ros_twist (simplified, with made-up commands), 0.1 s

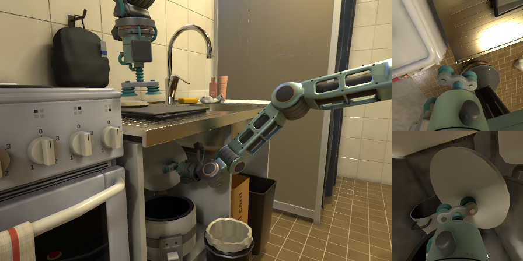R 801 -138 276, 100 2 -4, 2 -100 1, 40. L 594 173 548, 3 -9 -100, -56 -83 6, 40. Camera 237 505 562, 56 -81 -18, -82 -57 0

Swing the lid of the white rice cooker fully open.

right_twist: {linear: {x: -0.052, y: -0.005, z: -0.009}, angular: {x: 0.00, y: 0.00, z: 0.00}}
right_gripper: {position: 0.040}
left_twist: {linear: {x: 0.000, y: 0.000, z: 0.000}, angular: {x: 0.00, y: 0.00, z: 0.00}}
left_gripper: {position: 0.040}
